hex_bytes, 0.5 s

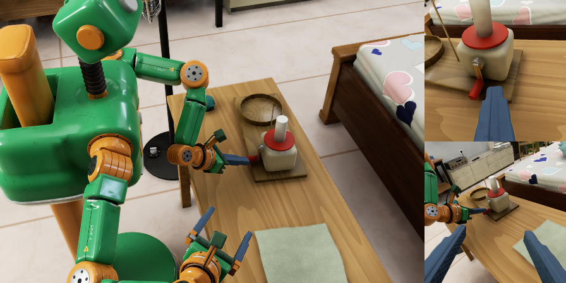R 31 789 518, 34 36 87, 83 31 -46, 80. L 87 959 843, 74 55 39, 47 1 -88, 0. Camera 1669, 0 72 69, 100 0 0

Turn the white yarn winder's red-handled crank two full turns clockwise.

8008008008008008000007197F79CE7FC7F27EFFFF
